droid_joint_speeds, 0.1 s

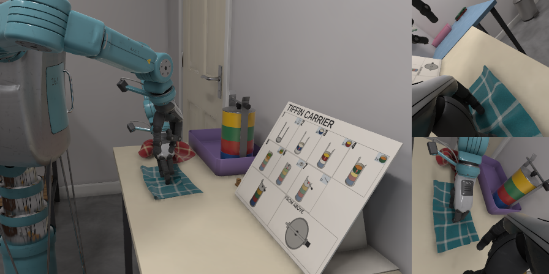R joints 113 59 -121 113 92 -46 -1, 448 -240 937, -13 -16 -98, 60 77 -21, 24, tips 15 20 124, 15 74 125, 7 43 74. L joints 85 6 -117 81 65 -25 16, 449 -87 795, 7 2 -100, -25 97 0, 24, tips 15 -19 125, 15 -72 125, 6 -43 73. Torso joints 309. Base. Camera 436 -1185 1232, 12 96 -27, 99 -12 2

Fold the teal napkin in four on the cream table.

[0.00, 0.00, 0.00, 0.01, 0.00, 0.00, 0.01, 0.75, 0.000, 0.000, 0.000, 0.000, 0.000, 0.000, 0.000, 0.000, 0.000, 0.00, 0.00, 0.00, 0.01, -0.01, 0.00, 0.01, 0.83, 0.005, -0.077, -0.011, 0.008, 0.070, -0.011, 0.000, 0.000, 0.000, 0.000, 0.000, 0.000, 0.00]
